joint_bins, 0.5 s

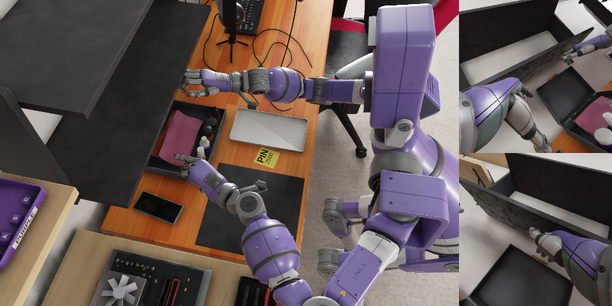R joints 76 32 -28 109 -164 34 -150, 687 -100 232, 79 32 -53, 49 19 85, 0, tips 64 96 79, 23 81 105, 4 85 111, -14 78 105. L joints 122 68 -88 125 9 -32 80, 606 146 208, 65 -30 -70, -64 30 -71, 71, tips 15 12 123, 15 -106 124, 7 -43 74, -10 -40 66. Torso joints 258. Base. Camera 363 683 1128, 14 -56 -82, -97 -23 -1

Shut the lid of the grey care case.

145 83 139 63 128 80 86 0 128 128 128 128 128 128 128 128 128 128 128 128 128 128 128 128 128 128 128 191 128 128 128 128 128 128 128 128 128 128 128 128 128 128 128 128
